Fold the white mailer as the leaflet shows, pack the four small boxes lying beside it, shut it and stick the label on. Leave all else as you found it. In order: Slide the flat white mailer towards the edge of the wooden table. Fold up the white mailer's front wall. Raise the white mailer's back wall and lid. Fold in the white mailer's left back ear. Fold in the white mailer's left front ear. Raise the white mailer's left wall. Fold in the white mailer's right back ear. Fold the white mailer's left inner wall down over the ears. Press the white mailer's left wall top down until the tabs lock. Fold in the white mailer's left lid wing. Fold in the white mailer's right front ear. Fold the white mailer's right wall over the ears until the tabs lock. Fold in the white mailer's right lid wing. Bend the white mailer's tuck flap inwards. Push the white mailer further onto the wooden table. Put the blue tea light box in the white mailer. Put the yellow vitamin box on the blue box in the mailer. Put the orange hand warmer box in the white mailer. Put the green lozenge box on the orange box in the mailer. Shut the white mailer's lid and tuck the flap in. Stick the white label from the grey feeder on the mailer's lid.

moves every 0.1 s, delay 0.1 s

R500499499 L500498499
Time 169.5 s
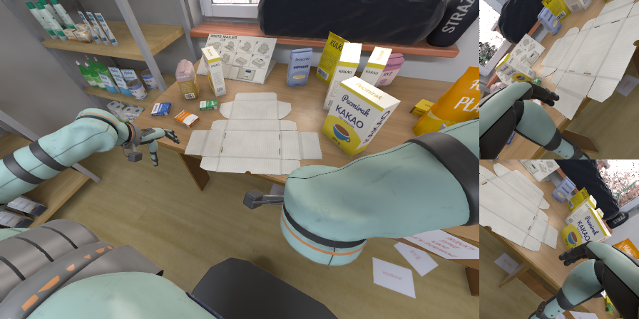C554 R528588288500600500546500589081t513490603i518589604m503590605e584513264 L436605338500600500453500412080t513510603i518411604m503411605e373561264 E528544

R500496498e497493498 L500495499e499494501
R500488498501500500500e493478493 L500488498501500500500e498483501
R500479498e490466488 L500480497e497473502
R500474497e491463486 L500474497e497469503
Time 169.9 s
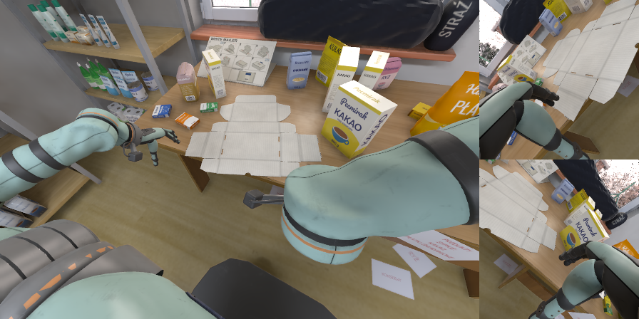C553 R528588289500600500547500589081t513490603i518589604m503590605e584511264 L437605339500600501453501412080t513510603i518411604m503411605e373561265 E528544

R500473497e493465487 L500472498e498470504
R501476499e493469489 L501475499e498471504
R502480500e494473492 L501479500e499473504
R501480500e494474492 L501480500e499473503
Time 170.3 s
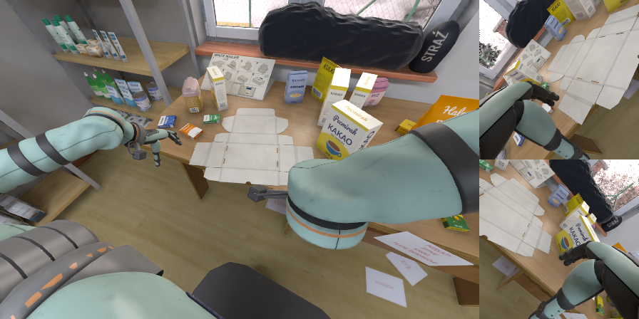C551 R531588295500600500547500588081t513490603i518589604m503590605e583506263 L440605345500600501453501412080t513510603i518411604m503411605e375559273 E528544

R501480500e493474492 L501480499e499474503
R501485499e493478495 L500484499e499477503
R501492499e493485499 Le500483503
R500498499e496494501
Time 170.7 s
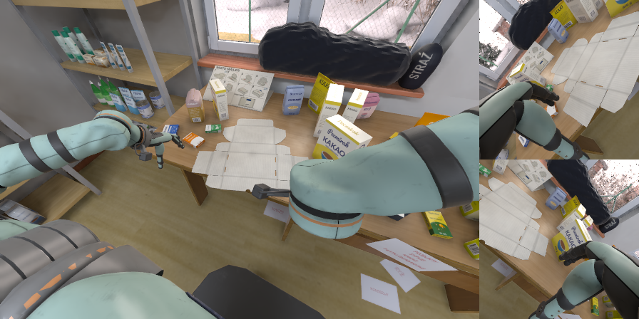C549 R534590299500600500547500588081t513490603i518589604m503590605e583505264 L442607349500600501453501412080t513510603i518411604m503410605e377557278 E528544

R501500499499500500500e499499500 L501499499499500500500
R501499499
hold
L500497498501500500500
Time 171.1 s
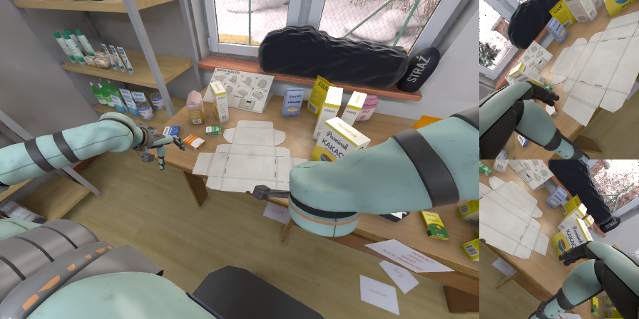C549 R534592299500600499547501588081t513490603i518589604m503590605e582504264 L442609349500600499453499412080t513510603i518411604m503411605e378556279 E528544

B502504501
B505514503
B509527505
B514538508
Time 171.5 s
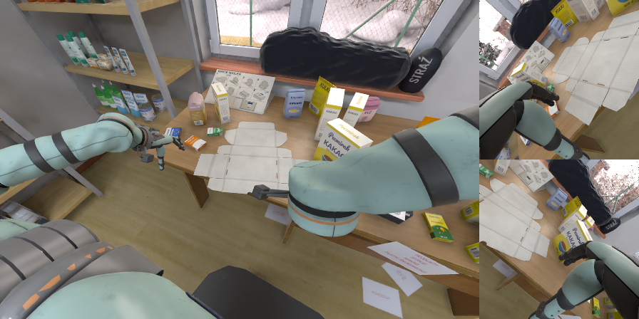C549 R533592300500600500547500588081t513490603i518589604m503590605e581504265 L441608350500600501453500412080t513510603i518411604m503411605e377556280 E528544

R494499505 B517547510
B519553511
B520557511
L501497498 B520556512
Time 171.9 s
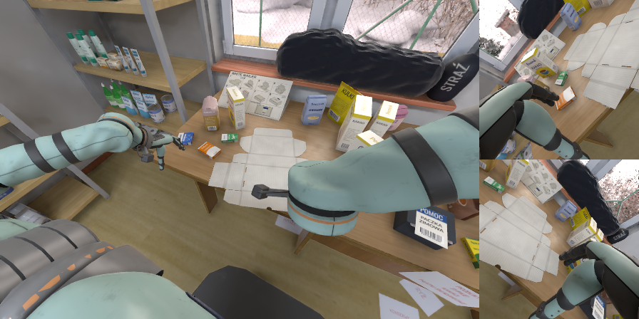C549 R534592299500600499547501588081t513490603i518589604m503590605e584504261 L442609349500600500453500412080t513510603i518411604m503411605e380556276 E528544

B519552511
B517546510
B514538508
B510527505
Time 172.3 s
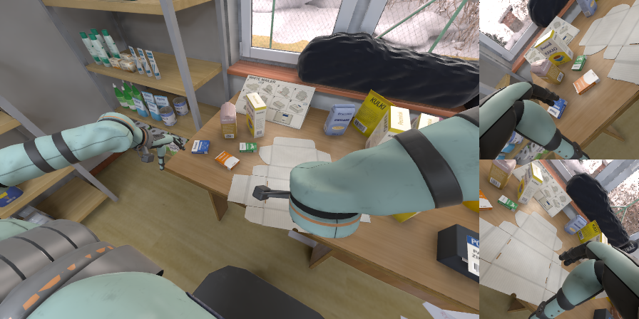C549 R534592299500600499547501588081t513490603i518589604m503590605e584504261 L443609349500600500453500412080t513510603i518411604m503411605e380556276 E528544

B505514503
hold
hold
hold
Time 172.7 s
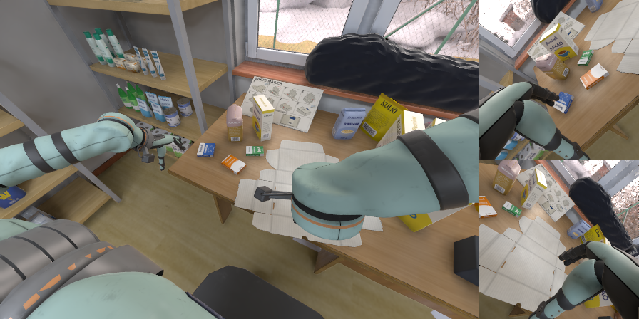C549 R535591298500600499547501588081t513490603i518589604m503590605e583504263 L443608349500600500453500412080t513510603i518411604m503411605e378556278 E528544

hold
R497499503500500500500
hold
hold
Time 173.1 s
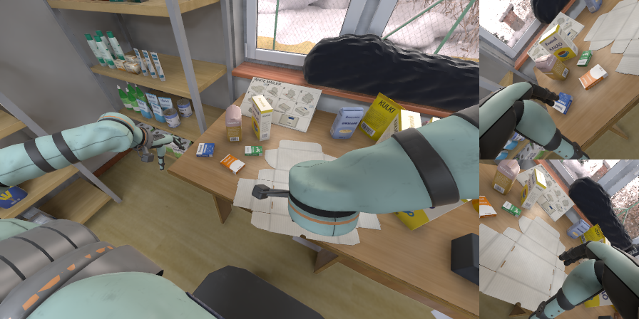C549 R534592300500600499547501588081t513490603i518589604m503590605e582504264 L442609350500600500453500412080t513510603i518411604m503411605e377556279 E528544

hold
hold
hold
E491501
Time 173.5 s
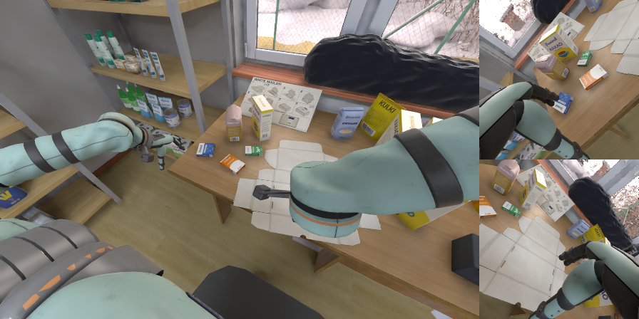C549 R534591299500600500547500588081t513490603i518589604m503590605e582504264 L442608349500600500453500412080t513510603i518411604m503411605e377556279 E528544

E468504
E437508
E413512
E407513
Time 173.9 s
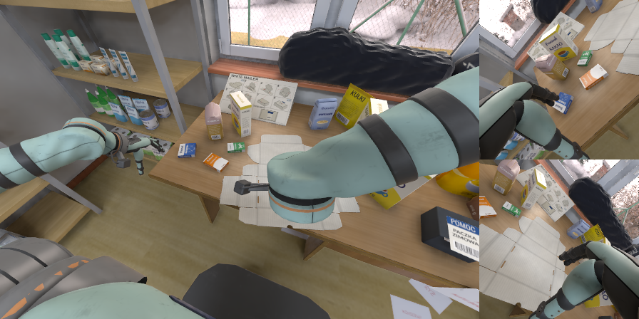C551 R522591304500600499532501595081t513490603i518589604m503590605e575503277 L423608338500600500468500405080t513510603i518411604m503411605e371556258 E519545

E423511
hold
hold
hold
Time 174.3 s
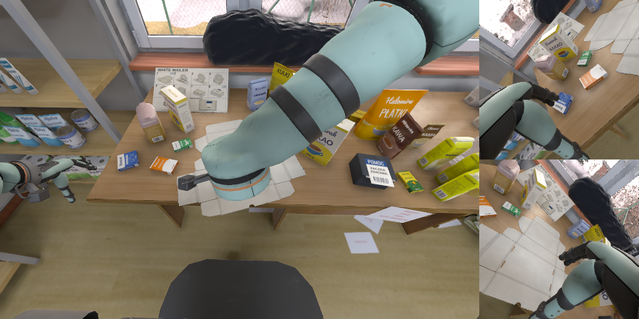C553 R499590307500600500502500600081t513490603i518589604m503590605e557502297 L394607310500600500498500400080t513510603i518411604m503411605e369555217 E501548

hold
hold
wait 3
R500501497498501501500
R497505493494503504500
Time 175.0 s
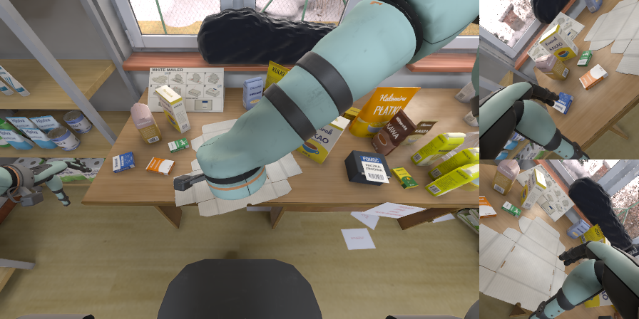C553 R498590307500600500500500600081t513490603i518589604m503590605e557502298 L393607308500600500499500400080t513510603i518411604m503411605e369555215 E500548

R493508487489505507500e502512507
R489512482484508509500e502515509
R484514476478511512500e505524513
R479513471473515516500e510531516
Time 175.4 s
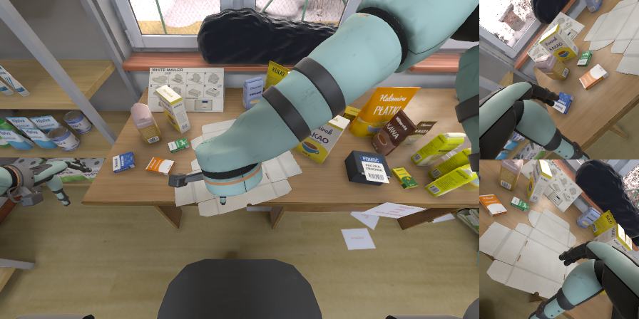C553 R494594301490598484507517598081t513490603i518589604m503590605e558507301 L393607308500600500499500400080t513510603i518411604m503411605e369555215 E500548

R474509467467519518500e510537516
R469502465462523520500e512543516
R464493466456528521500e514549514
R460481473450533522500e516555511
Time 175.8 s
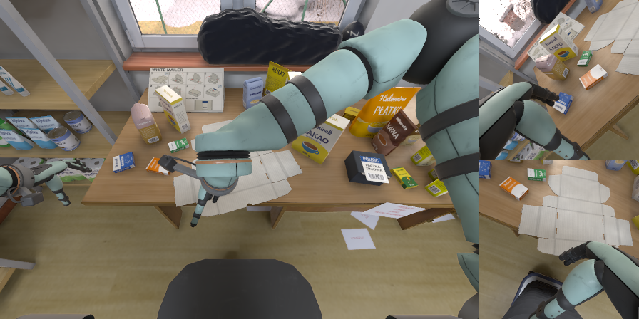C554 R481598286457574448522564573081t513490603i518589604m503590605e562523308 L393607308500600500499500400080t513510603i518411604m503411605e369555215 E500548

R459470486445537522500e519562507
R462461505439540522500e521568502
R468457529433544521500e523571495
R480460556428547520500e524574486
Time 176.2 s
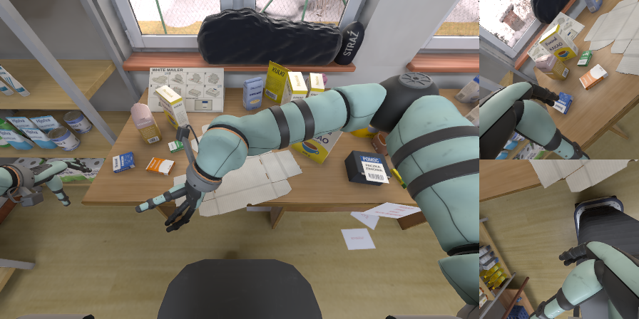C554 R461583281412506453513599488081t513490603i518589604m503590605e569548311 L393607308500600500499500400080t513510603i518411604m503411605e369555215 E500548

R497472580423548520500e524575477
R514486592419546521500e519571471
R520492584422542523500e509559472
R517493561431535522500
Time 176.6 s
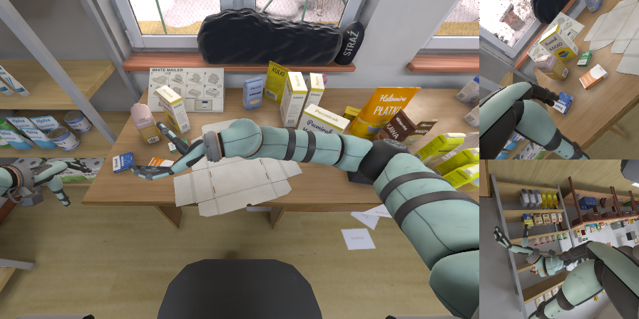C553 R458570316413473542451526417081t513490603i518589604m503590605e579578303 L393607308500600500499500400080t513510603i518411604m503411605e369555215 E500548

R513497540438528519500
R513505528442525516500
R519516524445524513500
R530525529449526509500
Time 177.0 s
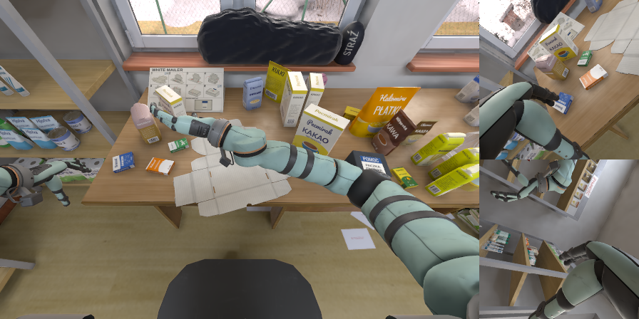C553 R465571339446521582426442466081t513490603i518589604m503590605e576592296 L393607308500600500500500400080t513510603i518411604m503411605e369555215 E500548

R545532536454529504500
R559538539459531500500e497516487
R567541533463530497500e499515487
R568541521465527496500e501512488
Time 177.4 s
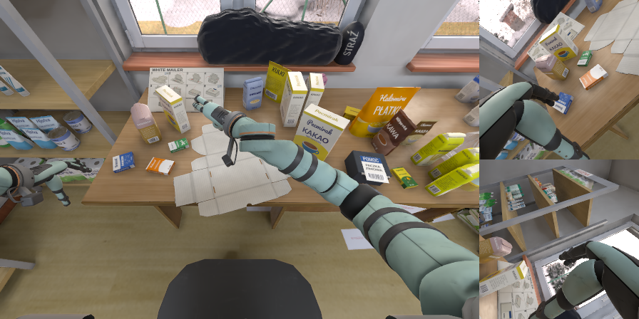C553 R485588354475572564434439543081t513490603i518589604m503590605e574599290 L393607308500600500499500400080t513510603i518411604m503411605e369555215 E500548

R565539509467523495500e501511490
R559535500470519495500e500509491
R553531494473516495500e500508492
R547526490477513495500e501506492
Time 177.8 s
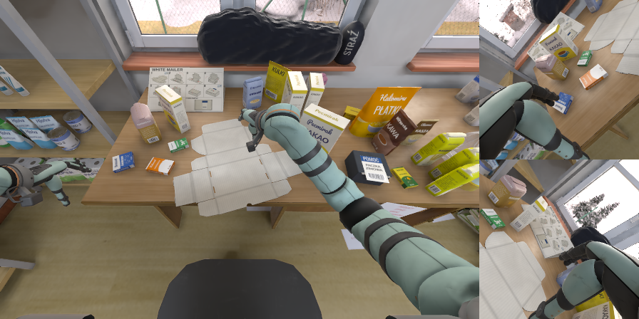C554 R513607358497597525454476586081t513490603i518589604m503590605e575604285 L393607308500600500500500400080t513510603i518411604m503411605e369555215 E500548

R541522488480510496500e501506493
R534517488483507496500e500504495
R528513488486505497500e500504496
R522509490490504498500e500503497
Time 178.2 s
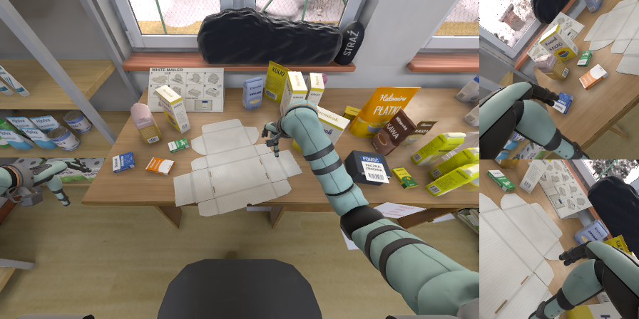C554 R531618353504600494467507594081t513490603i518589604m503590605e576607281 L393607308500600500499500400080t513510603i518411604m503411605e369555215 E500548

R515506493493503498500e500501498
R509502496
R504500498
R502499499499500500500
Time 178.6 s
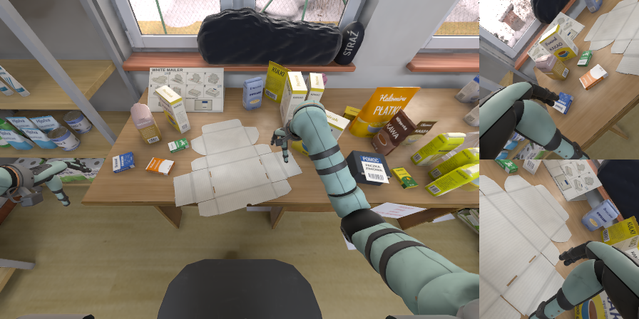C553 R538621349505598482472518594081t513490603i518589604m503590605e576608280 L393607308500600500499500400080t513510603i518411604m503411605e369555215 E500548

R501498499
hold
hold
hold
R501498498
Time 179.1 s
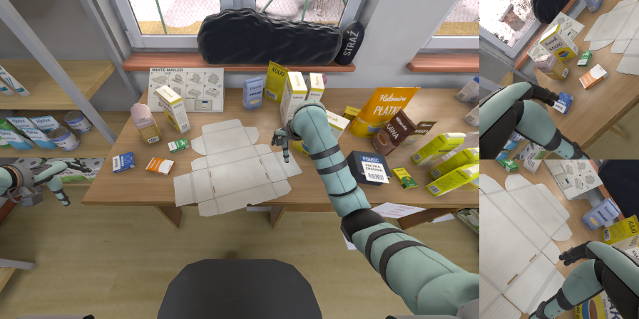C553 R538621349505598481472519594081t513490603i518589604m503590605e576608280 L393607308500600500499500400080t513510603i518411604m503411605e369555215 E500548

R501497498
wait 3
Lt500501500i500499500
Lt500505498i500494497m500497498
Lt498512493i500486492m500490494
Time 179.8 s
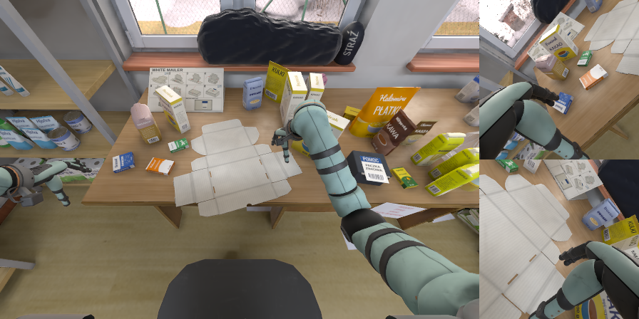C553 R538621349505598481472519594081t513490603i518589604m503590605e576608280 L393607308500600500499500400080t513511603i518411604m503410605e369555215 E500548

Lt499516489i500481487m500486491
Lt500516488m500485490
Lt500510491i500490491
Li500495495m500491494
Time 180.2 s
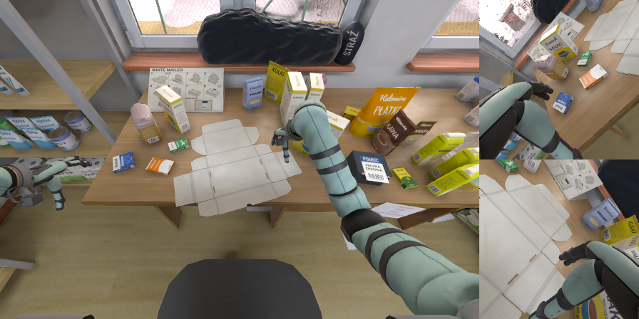C553 R538621349505598481472519594081t513490603i518589604m503590605e576608280 L393607308500600500499500400080t512527592i518394593m503396596e369555215 E500548

Lt501502498i500497497m500495496
hold
Ri500501500
Rt500495498i500506497m500503498
Rt500488493i500514492m500510494
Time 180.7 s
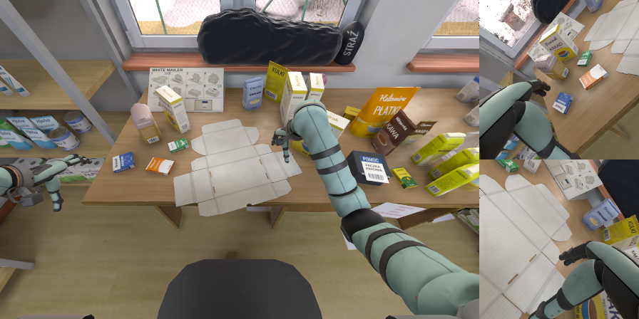C553 R538621349505598481472519594081t513490603i518589604m503590605e576608280 L393607308500600500499500400080t513531589i518390590m503390591e369555215 E500548

Rt498483490i500518489m500513492
Rt499484488i500518487m500515490
Rt501490492m500513491
Rt501494494m500509493
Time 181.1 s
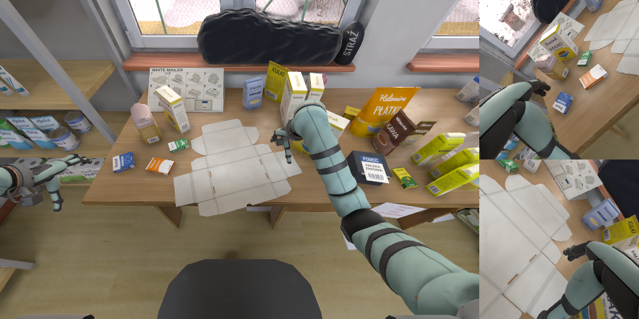C553 R538621349505598481472519594081t512474595i518604597m503602598e576608280 L393607308500600500499500400080t513531589i518390589m503389591e369555215 E500548

hold
hold
R503502503t500505504i500492506m500494505 L506502503499499500500t500495504i500505504m500505504
R505506507t500510508i500487509m500488509 L513506507498498500500t500490508i500511508m500511508
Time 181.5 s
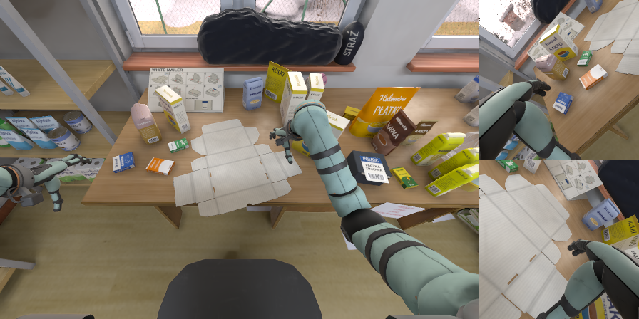C553 R538621349505598481472519594081t513469589i518610590m503611591e576608280 L393607308500600500499500400080t513531589i518390589m503389591e369555215 E500548

R506507509t500511509i500487510m500488509 L518509510497498500500t500489509i500512509m500512509
R506507509t500509506i500487508m500487508 L521511512497497499500i500511508m500512508
R505507508501500500500i500488507m500488507 L521512512497497499500t500495503i500510507m500512507
R505506508t500504502i500485505m500488505 L519511512496497499500t500497502i500511507m500511506
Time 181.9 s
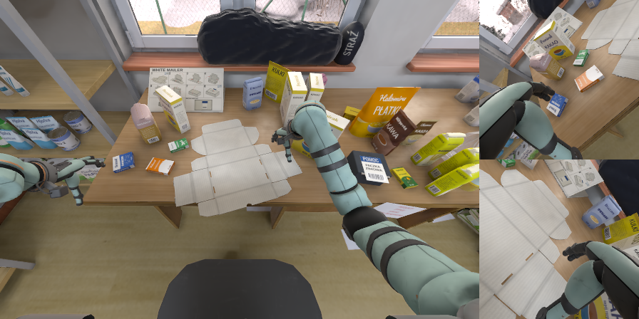C553 R540624353505598481472520594081t513479598i518597600m503598600e577607281 L400612313501600496503496400080t513521598i518401598m503401600e368550227 E500548

R505506508t500505503i500487503m500488503 L519511512496497499500t500496502i500506503m500504502
R505506508t500506504i500490501m500488501 L520511512497497499500t500494503i500506502m500504501
R505506508t500507504i500495500m500488500 L521511512497497499500t500492504
R505506508t500507503i500495500m500490500 L522512512496497500500t500499500i500503501m500503501
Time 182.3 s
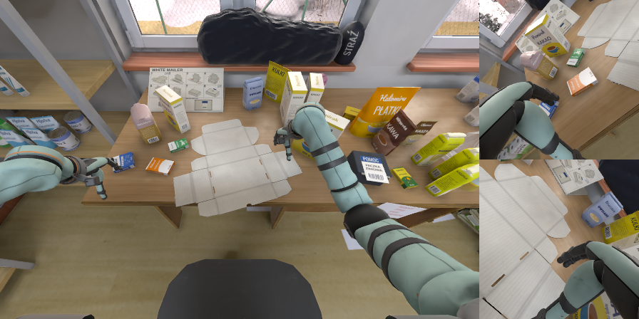C554 R542628357506598482472519594081t513485601i518580605m503583606e578606282 L408618318502599490508490401080t513515601i518412605m503410604e368556239 E500548

R505507508t500511502i500495500m500495500 L522512512496497500500t500486502i500509502m500507501
R505507508t500513502m500497500 L521511512497497499500t500498501i500496499m500500501
R504506508t500512501 L521511512497497499500t500491503i500502501m500503501
R504506508t500504501i500496500m500497500 L521511512497497500500t500483503i500506501m500505501
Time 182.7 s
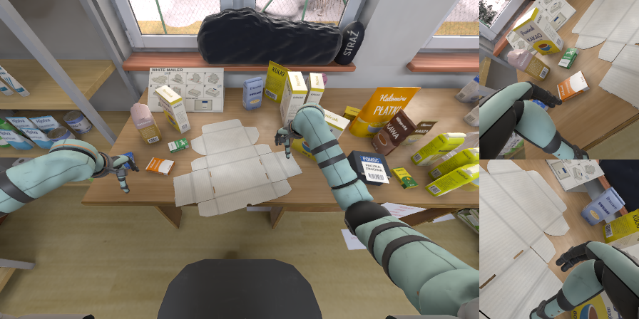C554 R544632361506598482472519594066t513496605i518575605m503575605e578605283 L418624324504599484513484402075t513506604i517421607m503415606e372570250 E500548

R505507508t501515501i500488500m500494499 L521512512497497500500t501476502i500514502m500508500
R505507508t500502499i500499500m500501500 L520512513497497500500t500507498i500492498m500496499
R505506508t500499499i500503500m500502500 L520511513497497499500
R505506508t500496499 L521511512497497499500
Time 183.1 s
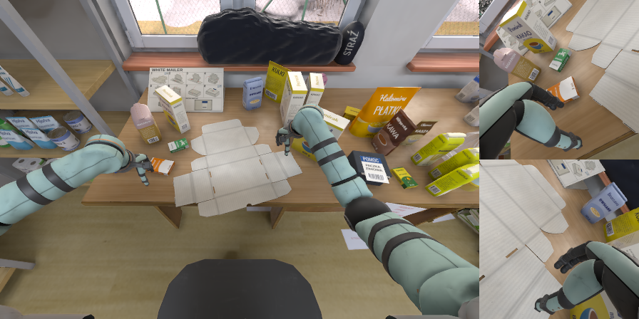C554 R546635365506598482472519594048t513508606i518567605m503570605e578603285 L427630330505598479518478404055t513491606i518426608m504419606e379579260 E500548

R505507508t500499500 L521512511497497500500
R505506508t500501500 L521512512497497500500
R505506508 L521511512497497499500t500501500
R505507508501501500500 L520511512497497499500
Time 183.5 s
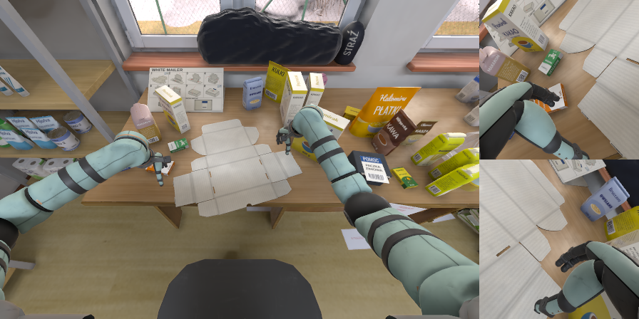C554 R548639369505598482472519594056t513505605i518573605m503574605e577601287 L436636335507596474522473406080t513509603i518412605m503412605e387586270 E500548

R505506508 L518512511497497500500
R504506508 L516513510497497500500
R504507507500500500500 L512514507
R504508507 L508515503499499499500
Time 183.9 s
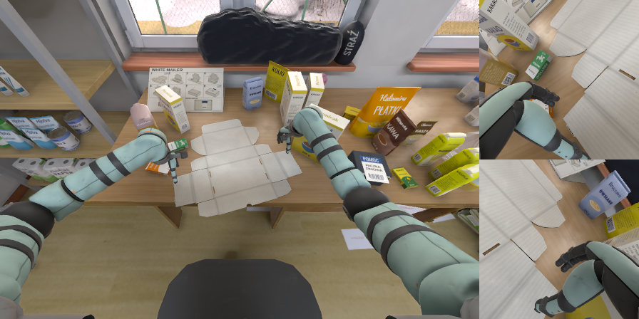C554 R549643373505598482472519594056t513505605i518573605m503574605e576599289 L444642341509595469526467409080t513509604i518412605m503412605e396590277 E500548

R502511505 L504515500
R501516502 L500514500
R501518500 L500511499
R501517499 L500508499
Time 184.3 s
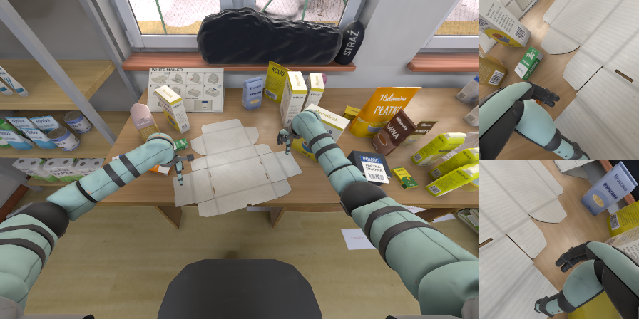C554 R551649376505598482472519594056t513505605i518573605m503574605e574597291 L446650342510594467527466410080t513509604i518412605m503412605e400594277 E500548

R500513499 L500507499
R500509499 L500505499
R501504499 L501503498
L501503498500500500500
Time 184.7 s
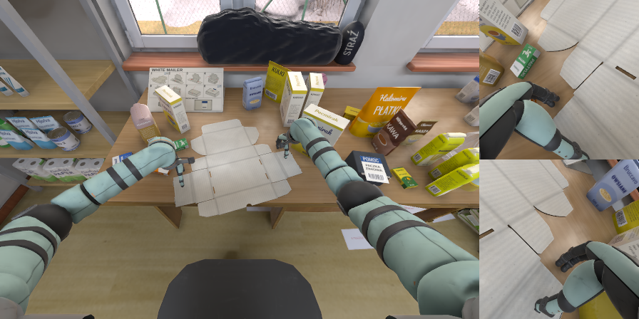C554 R550655377505598482472519594056t513505605i518573605m503573605e572597292 L446653342509594468527467410080t513509604i518412605m503413605e400595277 E500548

Lm500499501
hold
R501501498 L501502497m500498501
R502501494 L502501493m500497501
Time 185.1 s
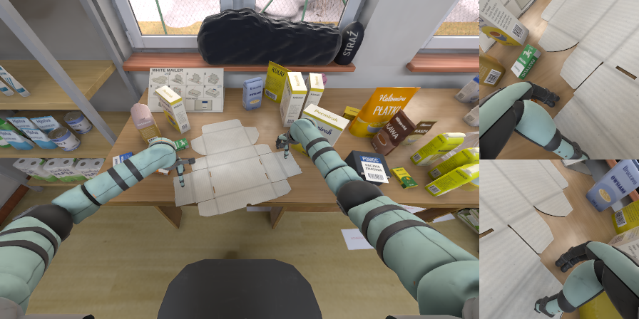C553 R551655377505598483472518594056t513505605i518573605m504573605e572597293 L446653343509595470527468409080t513509604i518412605m503413605e401595277 E500548

R504501489 L504501489497500499500
R506501485499502500500 L503501492497502499500
R507501483499504500500 L502502498498504499500
R508500480498507499500 L502502504499507500500m501506502
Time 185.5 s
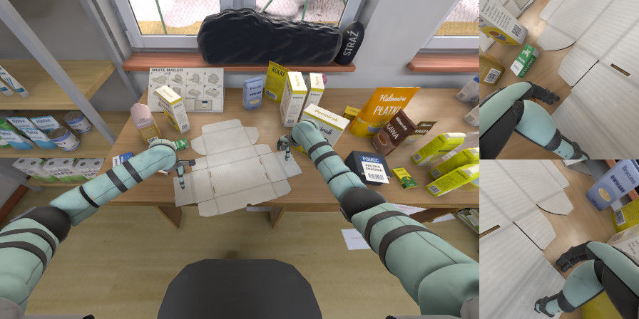C553 R552655373505598483473517595057t513505605i518576605m504574605e575601288 L447652340509595469526468409080t513509604i518412605m503406604e400595276 E500548

R510500476497509499500i500498500 L503503508500509500500m502506502
R510500474496510499500i500497500 L503503509500510499500m503504501
R510500473494510499500 L504502509501511499500
R510499473494510500500 L505502510502511500500m503496500
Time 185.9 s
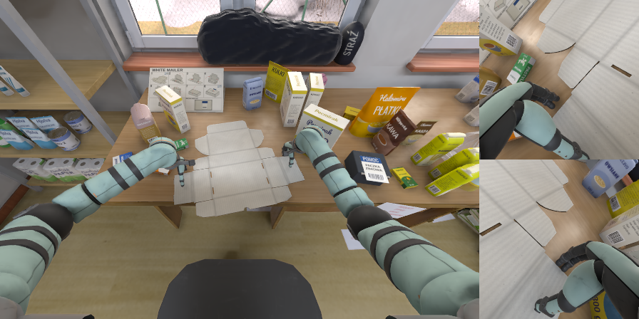C553 R555655364503598480485520597057t513505605i518574605m504574605e580607280 L447653344504595470515469406080t513509604i518412605m502417606e401595278 E500548

R508499474494510500500 L505502510502510500500m502493499
R506500480495508499500 L504501507501507499500m502492499
R504500487496505499500i500499501 L503501504501505499500m501490499
R502500492 L501501502m501490499
